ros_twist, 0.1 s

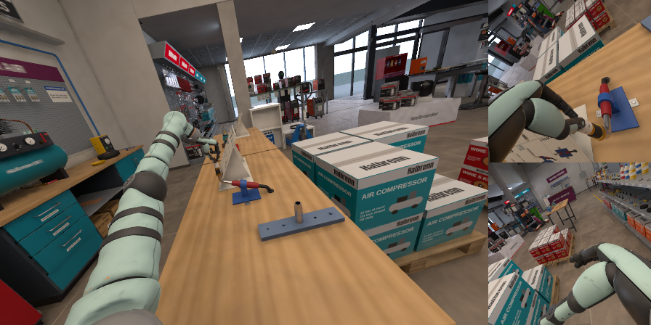R 385 -243 340, 73 58 -36, 57 -81 -14, 81, tips 13 -10 103, 18 89 104, 3 90 105. L 525 648 216, 1 0 -100, -98 22 -1, 0, tips 18 -33 104, 14 -48 104, 6 -38 53. Base. Head 47 12. Camera 203 68 437, 59 72 -37, 71 -68 -19

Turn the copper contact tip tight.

right_twist: {linear: {x: -0.001, y: 0.005, z: 0.001}, angular: {x: 0.00, y: 0.00, z: 0.00}}
right_gripper: {position: 0.081}
right_thumb: {thumb_x: 0.000, thumb_y: 0.000, thumb_z: 0.000}
right_index: {index_x: 0.000, index_y: 0.000, index_z: 0.000}
right_middle: {middle_x: 0.000, middle_y: 0.000, middle_z: 0.000}
left_twist: {linear: {x: -0.004, y: 0.006, z: 0.001}, angular: {x: 0.00, y: 0.00, z: 0.00}}
left_gripper: {position: 0.001}
left_thumb: {thumb_x: 0.009, thumb_y: 0.017, thumb_z: -0.001}
left_index: {index_x: 0.007, index_y: -0.023, index_z: 0.001}
left_middle: {middle_x: 0.000, middle_y: 0.000, middle_z: 0.000}
cmd_vel: {linear: {x: 0.000, y: 0.000}, angular: {z: 0.00}}
head: {pan: 0.00, tilt: 0.00}
